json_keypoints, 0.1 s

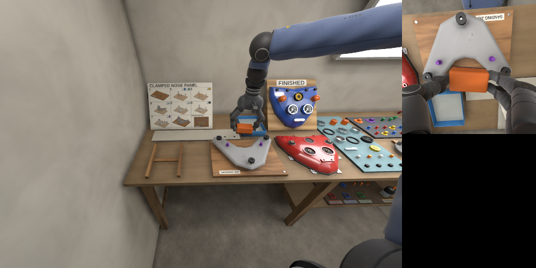R 679 -337 163, -1 1 -100, 28 96 0, 74, tips 0 -49 176, 15 47 178, -15 47 178. Base. Camera 139 -22 598, 76 -13 -64, -17 -99 0
{"arm": {"points": [680.1, -337.6, 282.9, 665.8, -382.0, 162.8, 691.9, -291.9, 163.0], "thumb": [0.0, -49.0, 175.8], "index": [15.2, 47.3, 177.6], "middle": [-15.2, 47.2, 177.7]}, "base": [0.0, 0.0, 0.000]}

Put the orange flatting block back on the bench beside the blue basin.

{"arm": {"points": [731.4, -339.2, 261.1, 712.7, -373.5, 140.9, 749.4, -303.4, 141.3], "thumb": [0.0, -23.4, 171.0], "index": [15.2, 26.6, 174.7], "middle": [-15.2, 26.4, 174.8]}}
